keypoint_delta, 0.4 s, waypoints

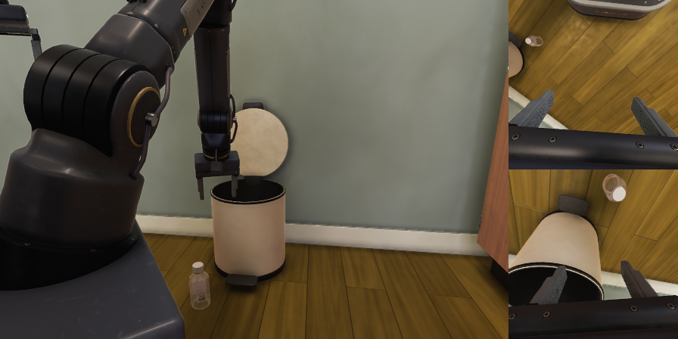R -106 281 809, -6 94 34, -98 0 -19, 76. L -485 -33 631, 0 100 0, -87 0 -49, 110. Camera 588, -1 26 97, 100 2 0

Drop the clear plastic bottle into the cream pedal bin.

R427599416531500470520501529 L500500500500500500500500500
